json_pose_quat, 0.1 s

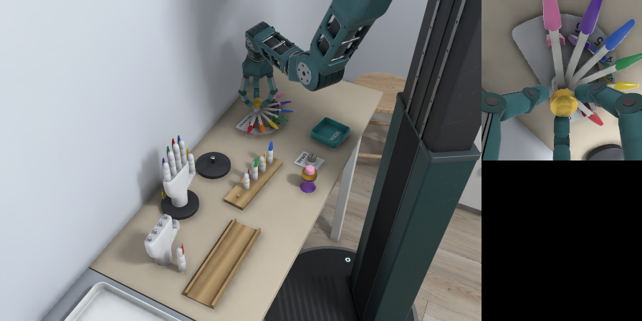R 244 -388 69, 0 14 -99, 3 99 14, 33, tips 0 -25 153, 22 13 153, -22 13 153. Base. Camera 395 846 997, -6 -72 -69, -100 8 0
{"arm": {"position": [0.244, -0.388, 0.069], "rotation": [0.001, 0.016, 0.998, 0.068], "gripper": 0.033, "thumb": [0.000, -0.025, 0.153], "index": [0.022, 0.013, 0.153], "middle": [-0.022, 0.013, 0.153]}, "base": [0.000, 0.000, 0.000]}

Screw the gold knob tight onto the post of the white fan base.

{"arm": {"position": [0.243, -0.387, 0.068], "rotation": [0.001, 0.018, 0.997, 0.068], "gripper": 0.024, "thumb": [0.000, -0.019, 0.153], "index": [0.017, 0.010, 0.153], "middle": [-0.017, 0.010, 0.153]}}
